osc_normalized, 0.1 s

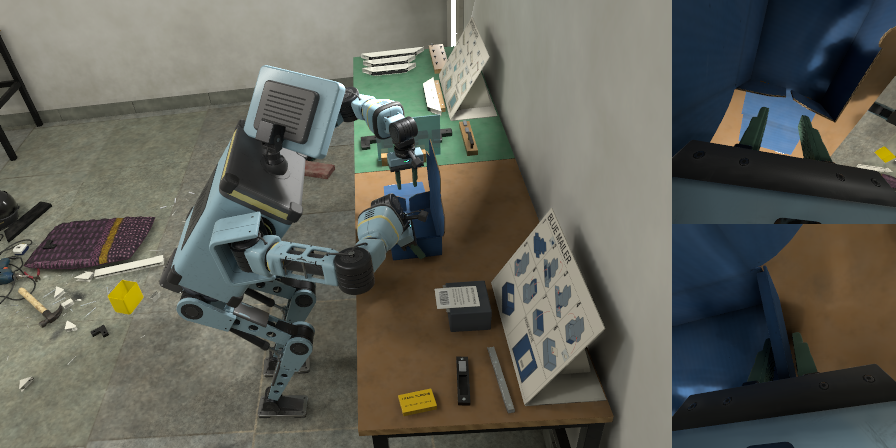R 577 -111 23, 45 1 -89, 3 -100 0, 24. L 560 135 109, 0 -1 -100, -99 -16 0, 42. Base. Camera 488 -1554 1326, -9 78 -63, 99 1 -12

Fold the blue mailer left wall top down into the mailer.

[0.000, 0.000, 0.000, 0.000, 0.000, 0.000, 0.56, -0.024, 0.087, 0.007, 0.001, -0.002, 0.228, 0.83, 0.000, 0.000, 0.000]
